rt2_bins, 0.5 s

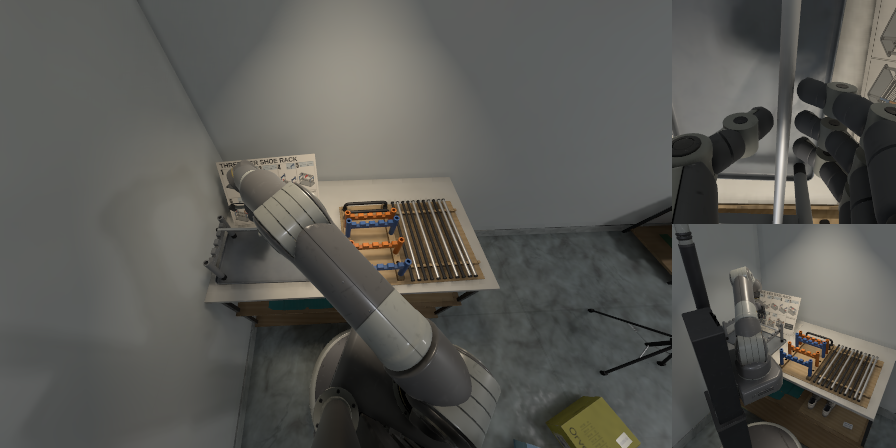R 344 640 143, 0 0 -100, 90 44 0, 18, tips 0 -22 176, 30 19 178, 0 20 178, -30 20 179. Base. Head 24 57. Camera 4 186 912, 50 22 -83, 41 -91 0

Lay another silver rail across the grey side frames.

0 134 116 171 128 128 131 227 128 129 128 128 127 128 128 126 128 128 126 127 128 128 128 128 128
